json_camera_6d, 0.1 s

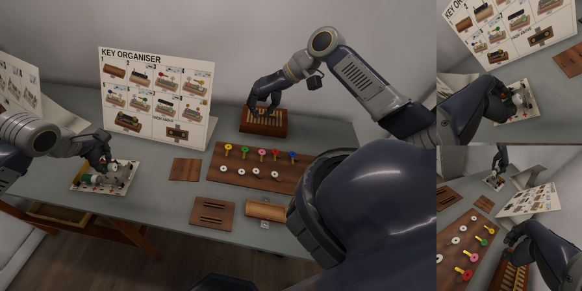R 134 -100 617, -1 64 76, -99 -13 10, 13, tips 15 33 124, 23 61 125, 6 61 125, -10 40 66, -22 39 60. L -321 57 567, 1 75 66, 9 66 -74, 9, tips 15 -30 124, 16 -64 125, 6 -45 62, -10 -43 56, -22 -42 51. Base. Head -34 50. Camera 566, 0 -65 -76
{"right": {"position": [0.134, -0.100, 0.617], "rotation": [-0.159, 0.754, -0.637, -0.987, -0.125, 0.098], "gripper": 0.013, "thumb": [0.015, 0.033, 0.124], "index": [0.023, 0.061, 0.125], "middle": [0.006, 0.061, 0.125], "ring": [-0.010, 0.040, 0.066], "little": [-0.022, 0.039, 0.060]}, "left": {"position": [-0.321, 0.057, 0.567], "rotation": [0.996, -0.066, 0.058, 0.088, 0.662, -0.745], "gripper": 0.009, "thumb": [0.015, -0.030, 0.124], "index": [0.016, -0.064, 0.125], "middle": [0.006, -0.045, 0.062], "ring": [-0.010, -0.043, 0.056], "little": [-0.022, -0.042, 0.051]}, "base": [0.000, 0.000, 0.000], "head": [-0.592, 0.865]}

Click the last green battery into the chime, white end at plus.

{"right": {"position": [0.134, -0.100, 0.618], "rotation": [-0.159, 0.754, -0.637, -0.987, -0.125, 0.098], "gripper": 0.013, "thumb": [0.015, 0.033, 0.124], "index": [0.023, 0.061, 0.125], "middle": [0.006, 0.062, 0.125], "ring": [-0.010, 0.040, 0.066], "little": [-0.021, 0.039, 0.060]}, "left": {"position": [-0.341, 0.075, 0.582], "rotation": [0.998, 0.053, -0.043, -0.068, 0.662, -0.747], "gripper": 0.000, "thumb": [0.020, -0.063, 0.109], "index": [0.021, -0.032, 0.110], "middle": [0.006, -0.045, 0.063], "ring": [-0.010, -0.042, 0.057], "little": [-0.022, -0.042, 0.051]}, "base": [0.000, 0.000, 0.000], "head": [-0.590, 0.865]}
